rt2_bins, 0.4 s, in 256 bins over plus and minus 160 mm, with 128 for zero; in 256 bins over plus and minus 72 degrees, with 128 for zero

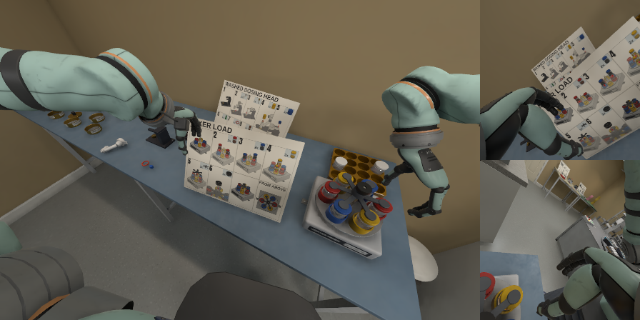R 376 -269 277, 0 0 -100, -89 -46 0, 58, tips 13 4 105, 17 74 106, 3 75 105. L 398 221 323, 0 0 -100, -100 0 0, 58, tips 12 -4 105, 18 -74 106, 3 -74 105. Base. Head 13 42. Camera 120 20 587, 66 17 -73, 23 -97 -2

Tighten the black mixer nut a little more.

1 128 128 128 128 128 128 70 128 128 128 128 128 128 128 128 128 128 128 128 128 128 128 72 128 128 128 128 128 128 128 128 128 128 128 128 128 128
